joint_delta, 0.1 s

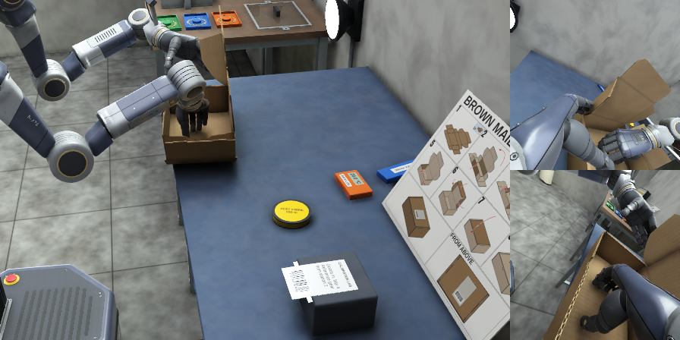R joints -6 39 -14 71 43 -91 -59, 509 18 838, 0 1 -100, 8 100 1, 61, tips 16 9 125, 21 84 125, 4 84 125, -13 85 122, -27 87 109. L joints 45 21 -24 90 80 -74 15, 527 176 962, 5 -96 -26, -100 -6 0, 96, tips 15 12 123, 20 -108 123, 4 -108 125, -12 -107 122, -28 -105 102. Torso joints 552. Base. Camera 506 -1357 1638, 11 83 -55, 99 -13 0

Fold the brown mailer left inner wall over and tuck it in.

R501496502496504505492498t498502500i501501499m500499500r500499500l499500500 L477473487535478524519500t500500500i501504502m501502501r501500500l500500500 B500500500
